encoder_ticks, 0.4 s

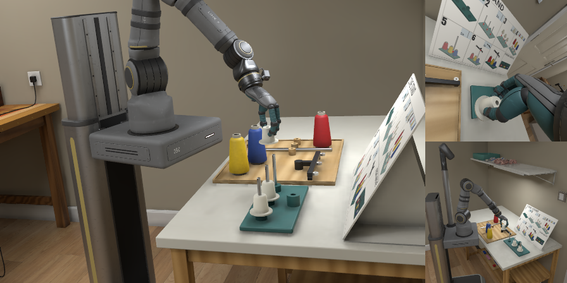R joints 26 4 43 138 -69 29 104, 419 44 914, 0 1 -100, 89 -45 -1, 23, tips 13 20 104, 17 55 105, 3 56 106. Torso joints 539. Base. Camera 1057 -1073 1246, -57 78 -26, 82 57 -9
2342,2091,2540,3613,1258,2375,3226,23,13,20,104,17,55,105,3,56,106,539,0,0,2048

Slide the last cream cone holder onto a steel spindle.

2438,2119,2453,3563,1290,2189,2908,8,13,40,98,17,43,102,3,49,103,539,0,0,2048
